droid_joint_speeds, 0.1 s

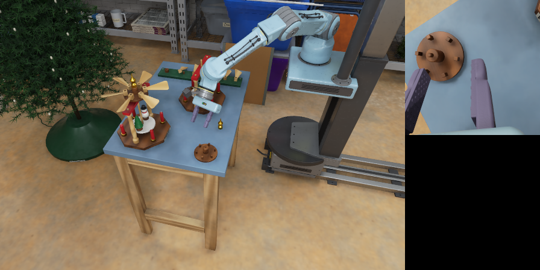R joints -63 67 -26 54 -104 -38 -49, 511 671 875, 21 63 -74, 95 -32 -1, 46. Torso joints 488. Base. Camera 261 1422 1580, 20 -68 -71, -96 -27 -2

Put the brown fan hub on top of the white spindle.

[-0.19, 0.27, -0.04, -0.17, 0.03, 0.34, 0.08, 0.36, 0.000, 0.000, 0.000, 0.00]
